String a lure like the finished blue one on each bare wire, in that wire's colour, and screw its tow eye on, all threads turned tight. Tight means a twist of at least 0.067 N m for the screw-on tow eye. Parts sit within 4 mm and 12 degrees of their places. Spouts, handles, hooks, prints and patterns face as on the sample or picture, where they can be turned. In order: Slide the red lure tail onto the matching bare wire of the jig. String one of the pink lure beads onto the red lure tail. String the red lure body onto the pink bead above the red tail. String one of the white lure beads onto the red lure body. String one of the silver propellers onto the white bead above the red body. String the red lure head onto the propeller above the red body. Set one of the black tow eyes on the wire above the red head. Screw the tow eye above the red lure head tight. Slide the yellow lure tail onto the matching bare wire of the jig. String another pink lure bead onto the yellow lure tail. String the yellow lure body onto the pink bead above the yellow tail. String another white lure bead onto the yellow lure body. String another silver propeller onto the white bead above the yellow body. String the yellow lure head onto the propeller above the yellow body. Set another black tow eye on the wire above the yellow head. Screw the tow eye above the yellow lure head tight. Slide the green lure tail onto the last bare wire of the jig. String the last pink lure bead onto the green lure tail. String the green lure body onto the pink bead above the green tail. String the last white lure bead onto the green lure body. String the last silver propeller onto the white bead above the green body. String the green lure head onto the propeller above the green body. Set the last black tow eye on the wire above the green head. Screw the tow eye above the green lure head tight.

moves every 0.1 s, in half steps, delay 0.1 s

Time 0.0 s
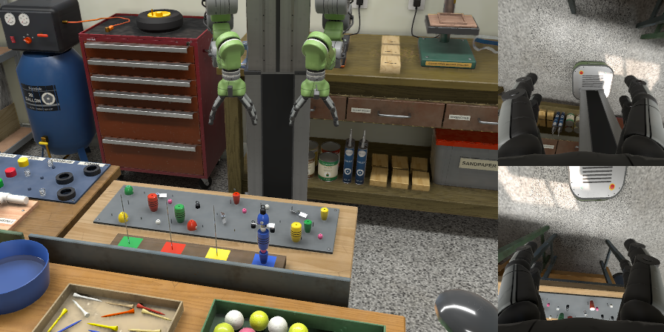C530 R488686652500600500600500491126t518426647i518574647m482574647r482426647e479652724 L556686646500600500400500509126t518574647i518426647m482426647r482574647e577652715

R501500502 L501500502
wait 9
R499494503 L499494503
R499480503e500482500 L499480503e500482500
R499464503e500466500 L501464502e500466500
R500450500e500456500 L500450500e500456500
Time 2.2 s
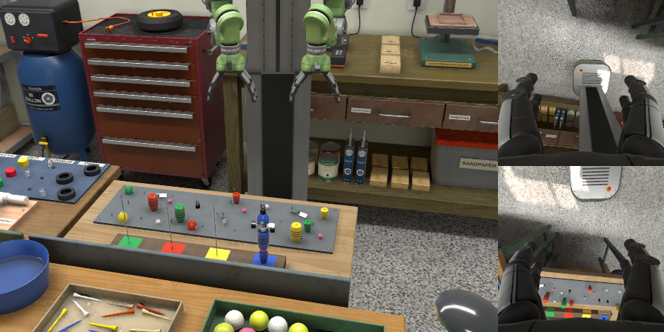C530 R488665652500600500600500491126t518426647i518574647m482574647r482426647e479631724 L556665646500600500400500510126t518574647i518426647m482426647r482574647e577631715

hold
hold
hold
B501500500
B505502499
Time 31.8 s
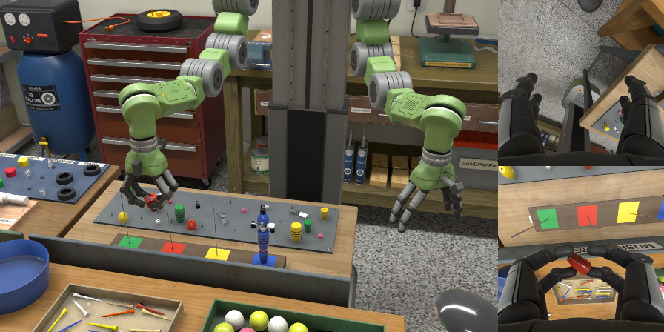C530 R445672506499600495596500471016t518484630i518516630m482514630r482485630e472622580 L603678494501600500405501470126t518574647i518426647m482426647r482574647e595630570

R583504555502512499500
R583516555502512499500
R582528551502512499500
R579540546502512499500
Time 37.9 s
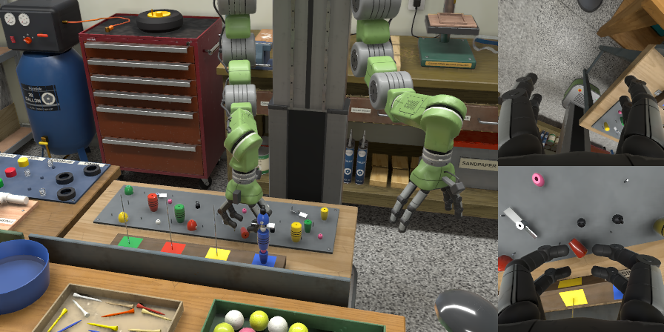C530 R497710530499600498592500461030t518477630i518523630m482523630r482477630e496651609 L603678494501600500405501470126t518574647i518426647m482426647r482574647e595630569

R496498486502452499500
R497504488500452500500
R499512491500456500500
R501514497500462500500
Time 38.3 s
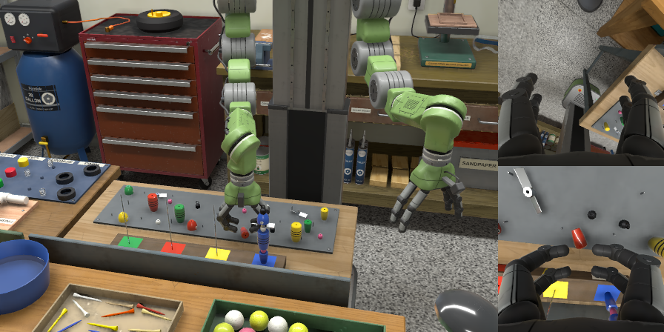C530 R497709527500600500600500495030t518477630i518523630m482523630r482477630e495648604 L603678494501600500405501470126t518574647i518426647m482426647r482574647e595630570

R502512499500468500500
R501510502500476500500
R501508502500484500500
R499508503
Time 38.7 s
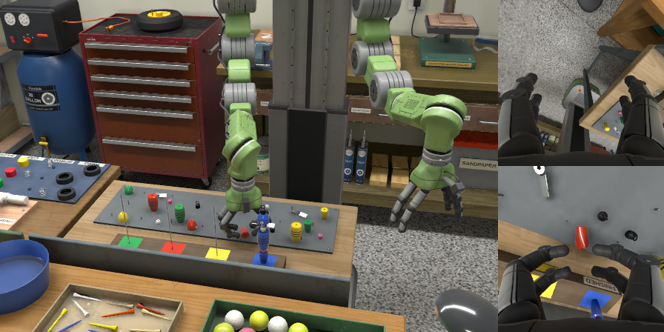C530 R497712526500600500598500519030t518477630i518523630m482523630r482477630e495648603 L603678494501600500405501470126t518574647i518426647m482426647r482574647e595630570

R499508503
hold
hold
hold
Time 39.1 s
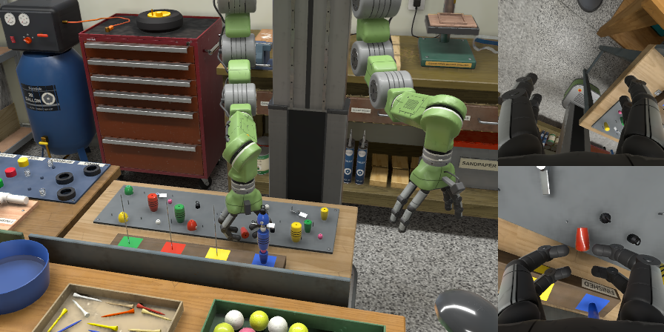C530 R497714526500600500598500522030t518477630i518523630m482523630r482477630e496648603 L603678494501600500405501470126t518574647i518426647m482426647r482574647e595630570

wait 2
R498514501t500506500i500495500m500495500r500505500
R498528501i500489500m500489500r500511500
R499528503498500501500
R500514500t500503500i500495500m500495500r500505500
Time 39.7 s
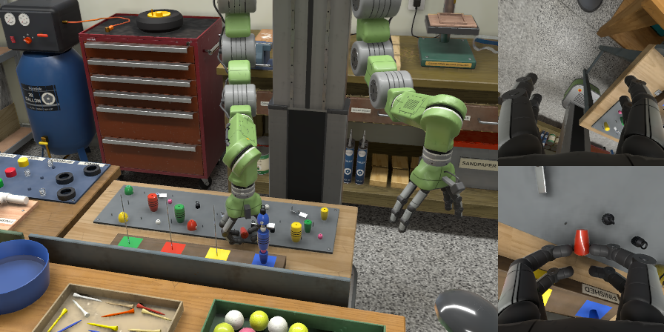C530 R497718526500600501598500522019t518482631i518517631m482517631r482483631e496649603 L603678494501600500405501470126t518574647i518426647m482426647r482574647e595630570

R499506503t500499499i500499499m500500499r500500499
Rt500501499i500496498m500498498r500502498
Rt500503497i500492496m500494496r500506496
Rt500505498i500492496m500493496r500507496
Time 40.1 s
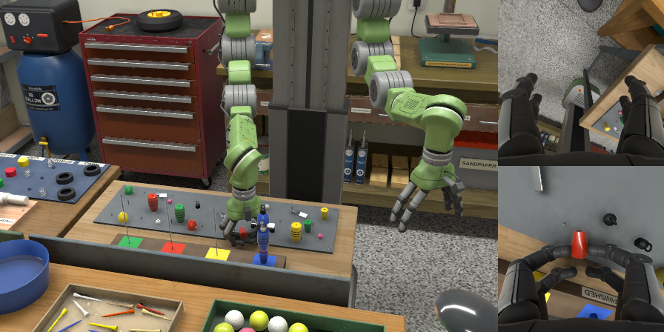C530 R497719526500600500598500522017t518482630i518515630m482513629r482487629e496649603 L603678494501600500405501470126t518574647i518426647m482426647r482574647e595630570

Rt500507498i500490496m500493497r500507497
Rm500495499r500505499
hold
R499498503
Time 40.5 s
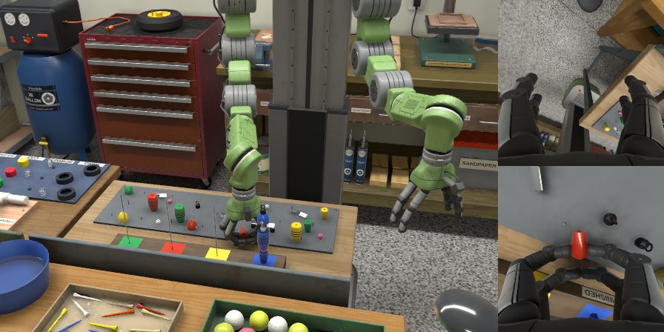C530 R497719526500600500598500522015t518483630i518514630m482506627r482493627e496649603 L603678494501600500405501470126t518574647i518426647m482426647r482574647e595630569

R499490503
R498480501
R498466501
R499458503
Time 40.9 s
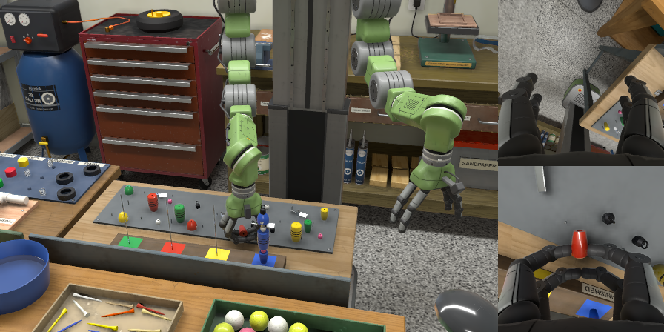C530 R497716526500600500598500522016t518483631i518514630m482506627r482493627e496649603 L603678494501600500405501470126t518574647i518426647m482426647r482574647e595630570

R499456503
R499460503
R499476503
hold
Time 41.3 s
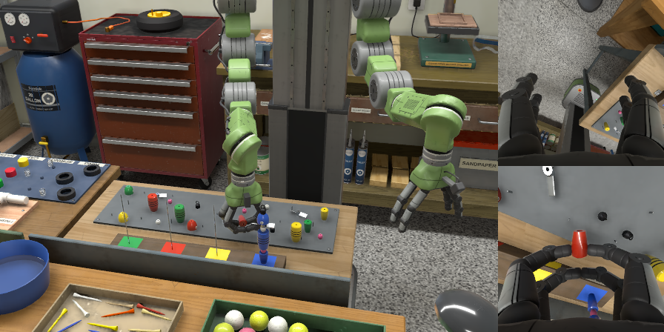C530 R497708526500600499598500522016t518483631i518514630m482506627r482493627e496648604 L603678494501600500405501470126t518574647i518426647m482426647r482574647e595630570

hold
hold
R500480507500502500500
R498458515500508500500
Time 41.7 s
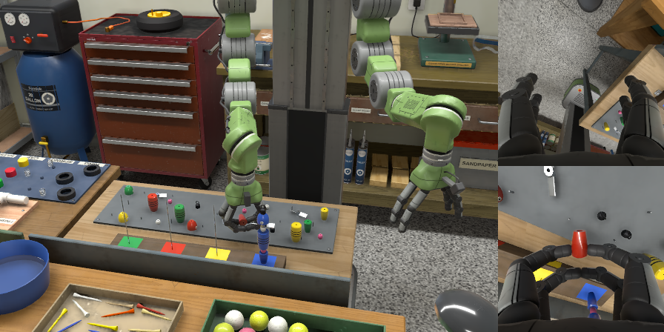C530 R497708526500600500598500521016t518483631i518514630m482506627r482493627e496647603 L603678494501600500405501470126t518574647i518426647m482426647r482574647e595630570

R495446534497520499500
R491448555495532499500
R488460573487538498500
R488472580481538500500
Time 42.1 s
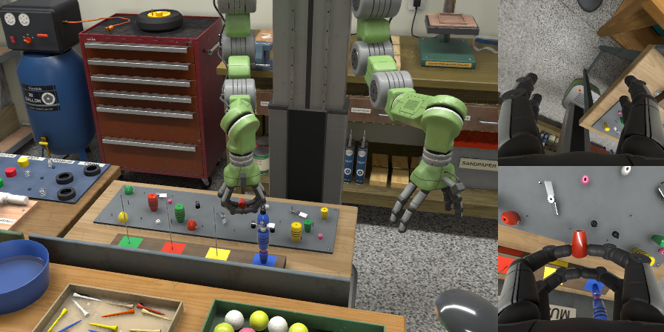C530 R496697533500600496600500505016t518483631i518514630m482506627r482493627e495647610 L603678494501600500405501470126t518574647i518426647m482426647r482574647e595630570

R488482584473536502500e499524625
R490488581465536505500e500520638
R491494573460532508500
R493500565458528512500
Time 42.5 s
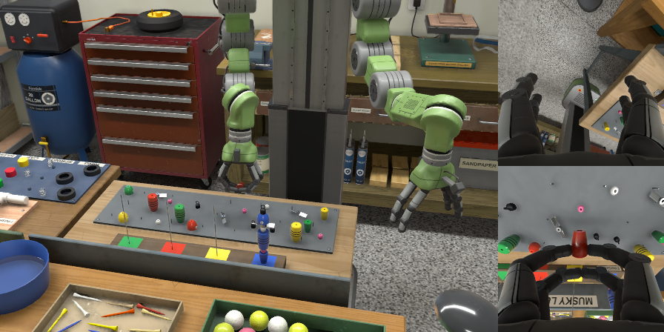C530 R494693549495597475598500479016t518483631i518514630m482506627r482493627e495652635 L603678494501600500405501470126t518574647i518426647m482426647r482574647e595630569

R493504558457526514500
R494508553455524515500
R496512547455520518500
R498516543453518519500
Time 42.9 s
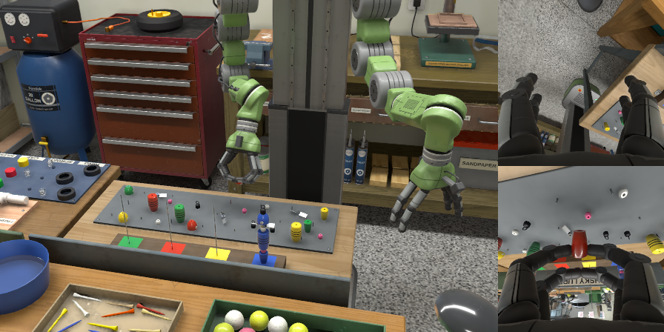C530 R492694560479584450593501462016t518483631i518514630m482506627r482493627e490653663 L603678494501600500405501470126t518574647i518426647m482426647r482574647e595630569

R499518538454516521500
R499520533455516523500
R502524529456516524500
R501522525455516525500
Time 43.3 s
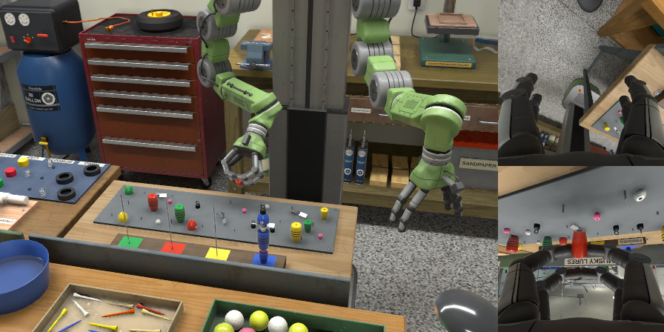C530 R491697567460560430587501451016t518483631i518514630m482506627r482493627e473650673 L603678494501600500405501470126t518574647i518426647m482426647r482574647e595630569

R502522520456514527500
R503522517457514526500
R507522515464512522500
R505524511474508518500
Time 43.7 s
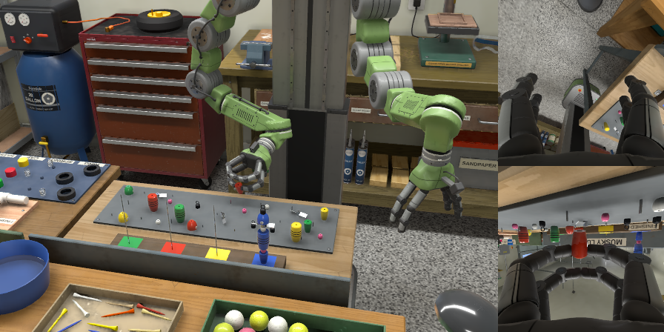C530 R491702570445528421582500443016t518483631i518514630m482506627r482493627e465654659 L603678494501600500405501470126t518574647i518426647m482426647r482574647e595630569

R502528508486504511500
R500532507
R499526505
R499516503
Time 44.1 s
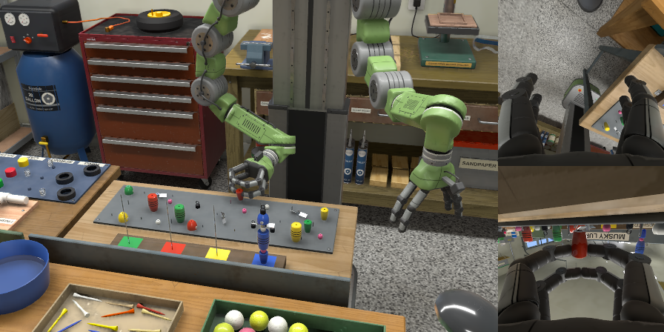C530 R492707572442517421581500441016t518483631i518514630m482506627r482493627e469658653 L603678494501600500405501470126t518574647i518426647m482426647r482574647e595630569

R499506503500500500500
hold
hold
hold
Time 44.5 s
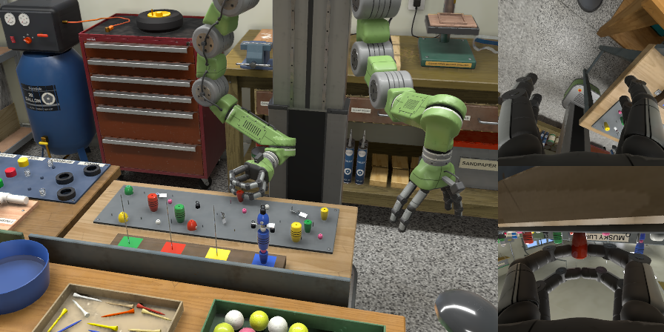C530 R492708572442517421581500441015t518483630i518514630m482506627r482493627e470658652 L603678494501600500405501470126t518574647i518426647m482426647r482574647e595630569

R498500501
hold
hold
hold
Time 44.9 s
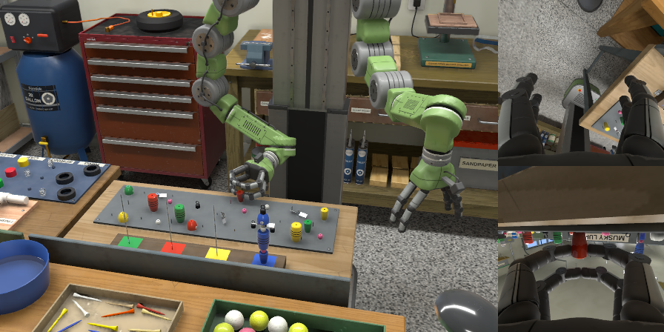C530 R492708572442517421581500441015t518483630i518514630m482506627r482493627e470659652 L603678494501600500405501470126t518574647i518426647m482426647r482574647e595630569

Rt500506497i500492497m500498499
Rt500502499i500496499m500499500r500501500
Rt500499500i500500501m500501500r500499500
Ri500501500
Rt500498500i500502500m500502500r500498500
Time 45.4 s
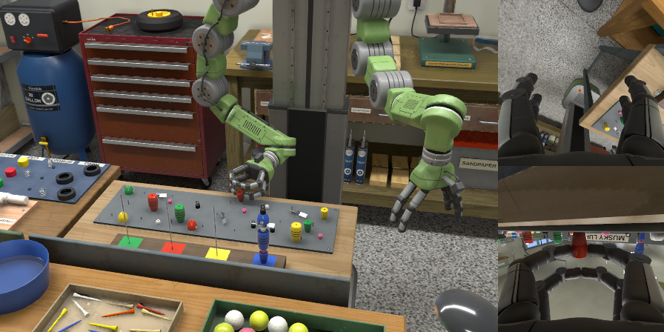C530 R492708572442517421581500441017t518482631i518515631m482507627r482493628e470659652 L603678494501600500405501470126t518574647i518426647m482426647r482574647e595630569

Rt500498500i500502499m500503500r500497500
Rt500496499i500504499m500505500r500495500
Rt500493500i500508500m500513502r500487502
Rt500496500i500506500m500513502r500487502
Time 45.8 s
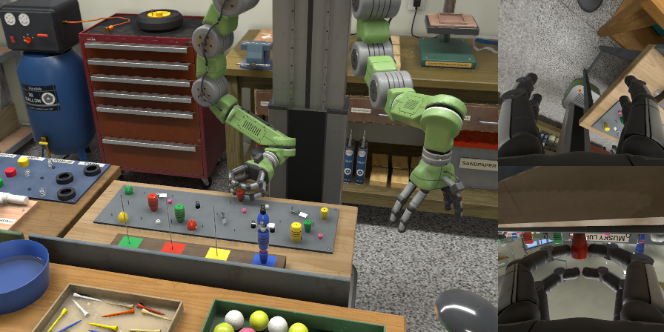C530 R492708572442517421581500441022t518479630i518517630m482510627r482490627e470659652 L603678494501600500405501470126t518574647i518426647m482426647r482574647e595630569

Rt500499500m500510502r500490502
Rt500501500m500506502
hold
Rr500499501
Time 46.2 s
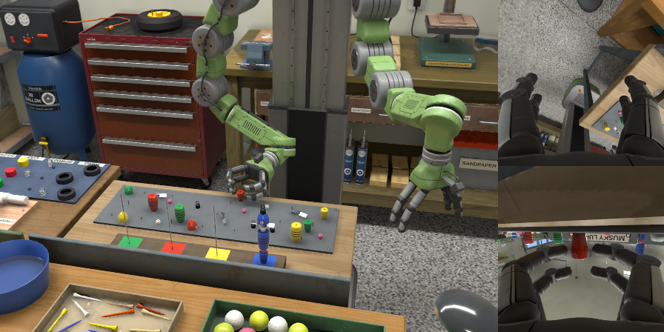C530 R492708572442517421581500441031t518476630i518523630m482522630r482478630e470659652 L603678494501600500405501470126t518574647i518426647m482426647r482574647e595630569

Rr500499501
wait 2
R505492509
R509482515
R513474522505500497500
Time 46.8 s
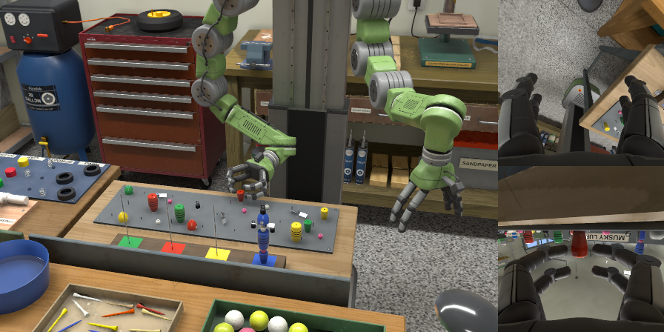C530 R492707572442517421581500441031t518476630i518523630m482523631r482477631e470658652 L603678494501600500405501470126t518574647i518426647m482426647r482574647e595630569

R513470522509502492500
R508478514516502488500
R501488502521500485500
R495494496525500480500
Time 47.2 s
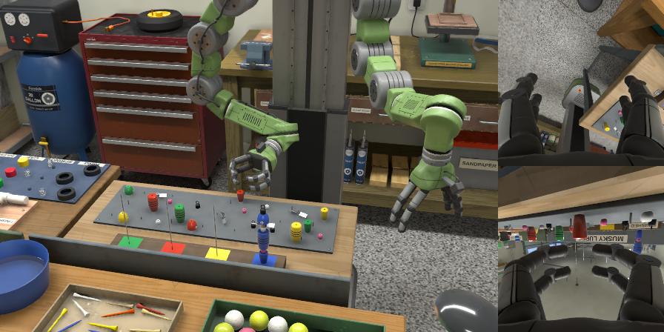C530 R494703576443527423580500440031t518476630i518523630m482524631r482477631e466656651 L603678494501600500405501470126t518574647i518426647m482426647r482574647e595630569

R495496496529500478500
R494498494530500477500
R494498494530500477500
R494498494530500477500
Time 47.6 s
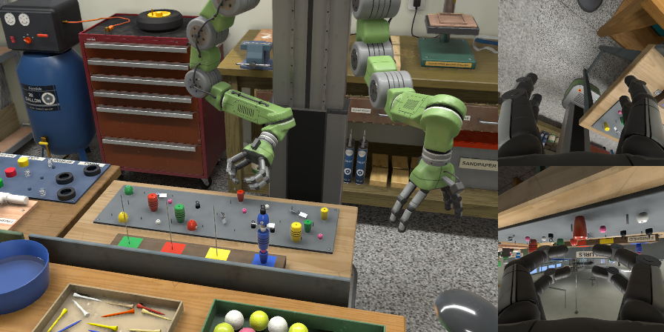C530 R494703574449552431580500440031t518476630i518523630m482524631r482477631e464653659 L603678494501600500405501470126t518574647i518426647m482426647r482574647e595630569

R494500494530500477500
R494500494530500477500
R494502494530500477500
R494502494530500477500
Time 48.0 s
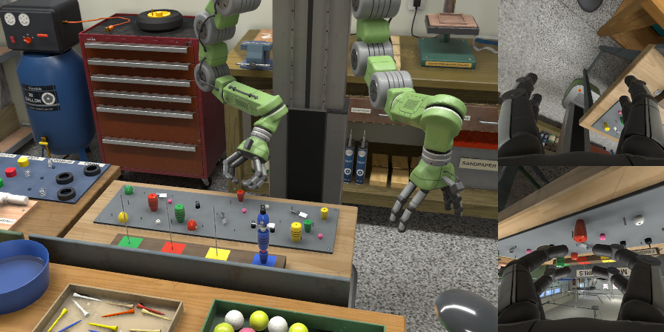C530 R493704573459573445580501440031t518476630i518523630m482524631r482477631e471652668 L603678494501600500405501470126t518574647i518426647m482426647r482574647e595630569

R495502491530500477500
R494504494530500477500
R494504494530500477500
R494504494530500477500
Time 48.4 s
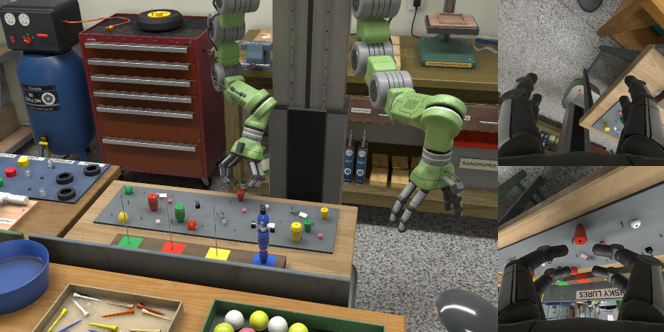C530 R492705572472589463580500440031t518476630i518523630m482524631r482477631e484654669 L603678494501600500405501470126t518574647i518426647m482426647r482574647e595630569

R494504494530500477500
R495504496530500477500
R497504495529500478500
R498504497525500480500
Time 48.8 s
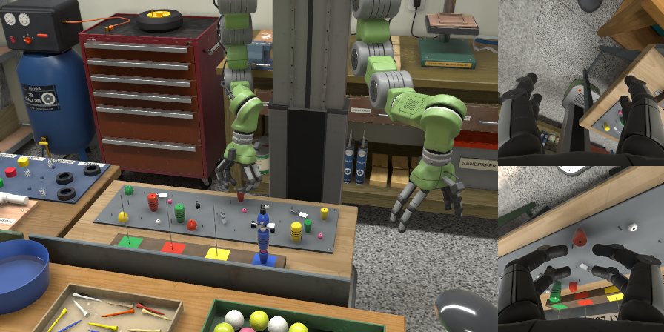C530 R491707571488598484580500440031t518476630i518523630m482524631r482477631e493655659 L603678494501600500405501470126t518574647i518426647m482426647r482574647e595630569

R496502498521498485500
R497502499514500489500
R498502501512500493500
R499500503507500496500
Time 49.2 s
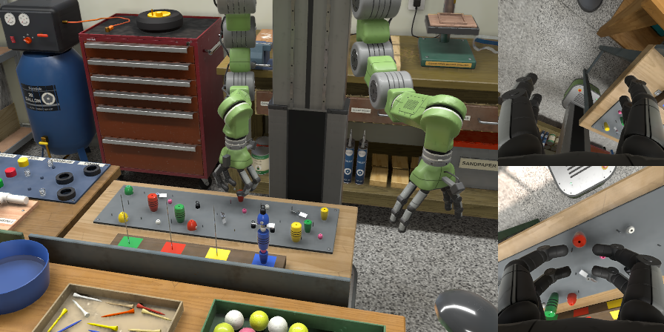C530 R491707570498600497580499440031t518476630i518523630m482524631r482477631e495656650 L603678494501600500405501470126t518574647i518426647m482426647r482574647e595630569

R499500503503500498500
R498500501
R498500501
hold
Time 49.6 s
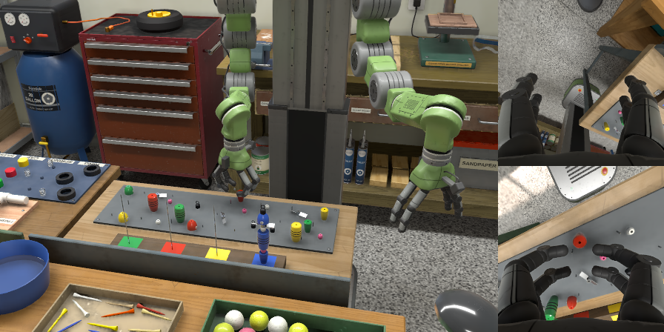C530 R491708571500600500580500441031t518476630i518523630m482524631r482477631e495656647 L603678494501600500405501470126t518574647i518426647m482426647r482574647e595630569

hold
R499506503t500498500i500502500m500502500r500498500
R499514503
R499514503i500502500r500498500
R499510503
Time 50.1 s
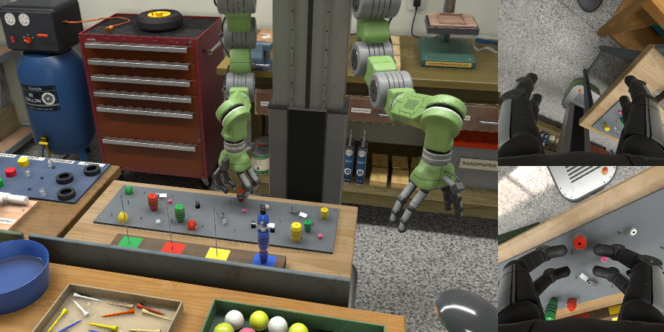C530 R491709571500600500580500441034t518474630i518525630m482525631r482475631e495656647 L603678494501600500405501470126t518574647i518426647m482426647r482574647e595630569

R501504502500500500500
hold
hold
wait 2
R499504503
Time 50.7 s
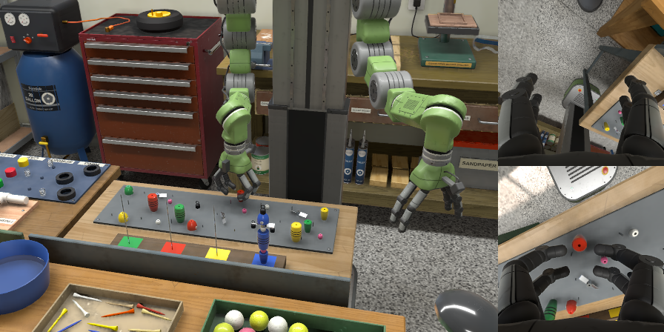C530 R491710571500600500580500441035t518474630i518525630m482525631r482475631e495656647 L603678494501600500405501470126t518574647i518426647m482426647r482574647e595630569

R499510505
R500518507
R500522504
R500516504
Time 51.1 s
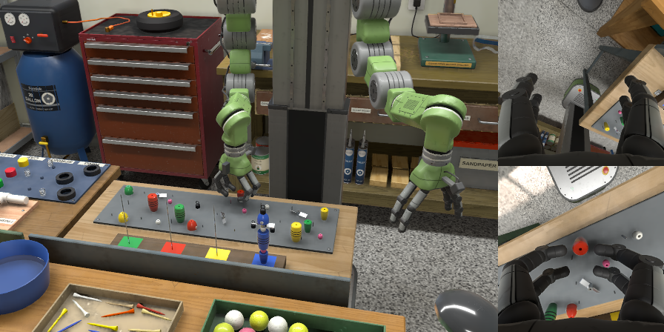C530 R491713571500600500580500441035t518474630i518525630m482525631r482475631e495657648 L603678494501600500405501470126t518574647i518426647m482426647r482574647e595630569

R499506503
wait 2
R498500501t500507500i500495500m500494500r500506500
R499502503t500513500i500489500m500489500r500511500
R501502502t500512500i500488500m500488500r500512500
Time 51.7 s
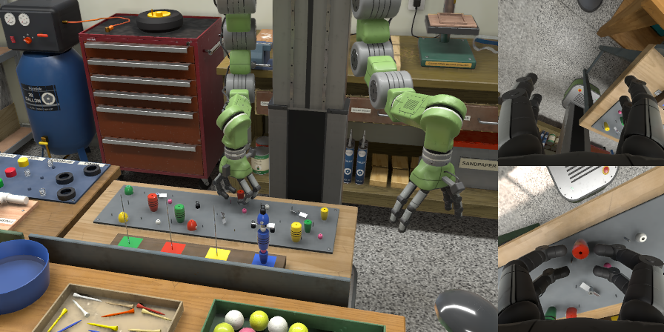C530 R491715571500600500580500441034t518475630i518525630m482525631r482475631e495657649 L603678494501600500405501470126t518574647i518426647m482426647r482574647e595630569

Rt500499499i500499499m500499499r500501499
Rt500498498i500497497m500498497r500502497
Rt500501497i500494495m500496496r500504496
Rt500506498i500491496m500492496r500508496
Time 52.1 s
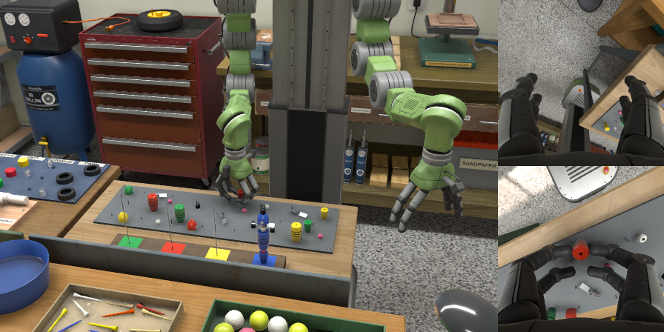C530 R491715571500600500580500441020t518482630i518518630m482517630r482483630e495657649 L603678494501600500405501470126t518574647i518426647m482426647r482574647e595630569

Rm500493498r500507498
Rt500506498i500493498m500495499r500505499
R498496501t500506498i500492498m500497500r500503500
R496484498t500507498m500497500r500503500
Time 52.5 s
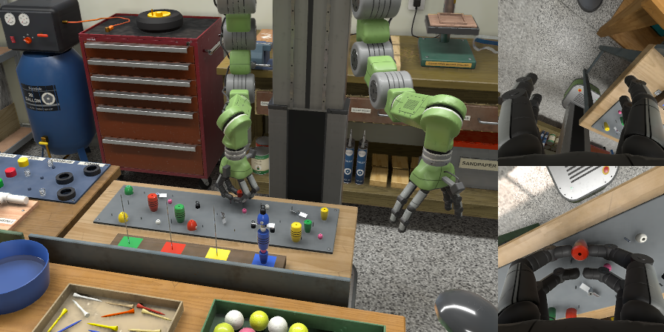C530 R491715571500600500580500441016t518483630i518515629m482509626r482491626e495657649 L603678494501600500405501470126t518574647i518426647m482426647r482574647e595630569

R493466492i500490497
R481444476
R468426459
R456414440
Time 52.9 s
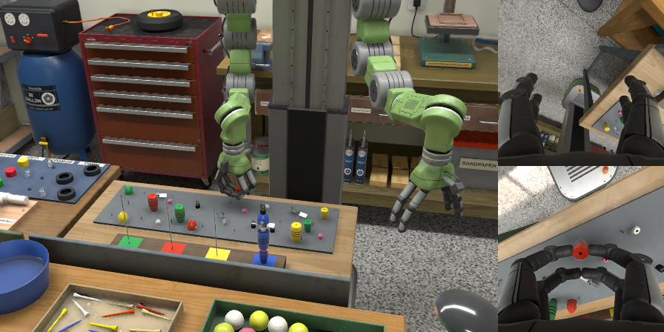C530 R489709569500600500580500441015t518484630i518516630m482507627r482493627e495656646 L603678494501600500405501470126t518574647i518426647m482426647r482574647e595630569

R449410428
R444412419
R440414417
R439418415
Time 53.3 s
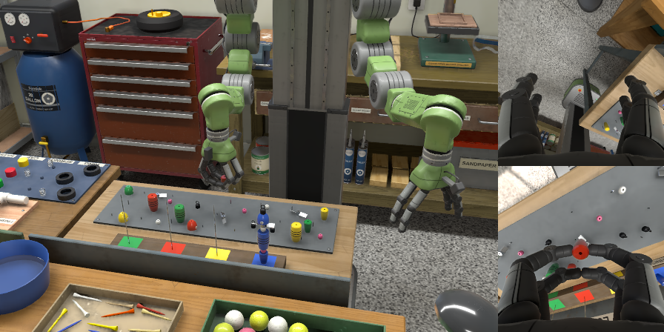C530 R480691554500600500580500441015t518484631i518516631m482507627r482493627e493650627 L603678494501600500405501470126t518574647i518426647m482426647r482574647e595630569

R438420414
R435424413
R434430411
R435444408
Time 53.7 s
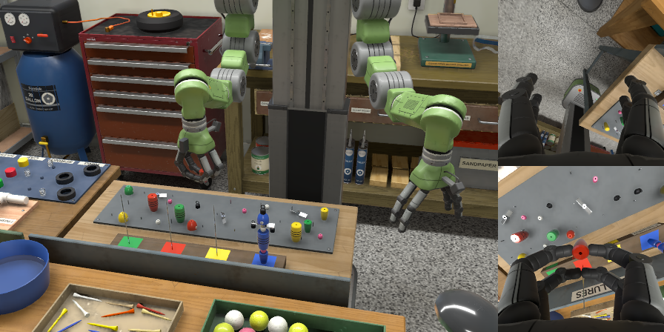C530 R467674536500600500580500441015t518484631i518516631m482507627r482493627e486637606 L603678494501600500405501470126t518574647i518426647m482426647r482574647e595630569

R436460410
R441480419
R449498431
R464514452
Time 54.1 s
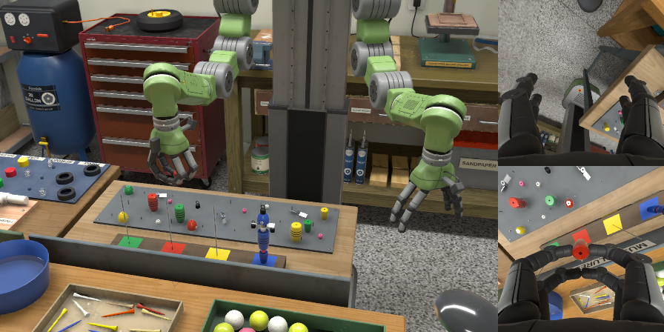C530 R454666517500600501580500441015t518484631i518516631m482507627r482493627e477626587 L603678494501600500405501470126t518574647i518426647m482426647r482574647e595630570

R477518470
R490518487
R498512497
hold
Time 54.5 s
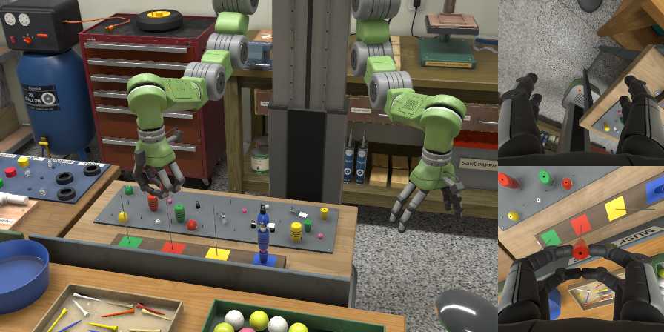C530 R448668509500600501580500440015t518484631i518516631m482507627r482493627e473624579 L603678494501600500405501470126t518574647i518426647m482426647r482574647e595630570

R501502502
hold
hold
hold
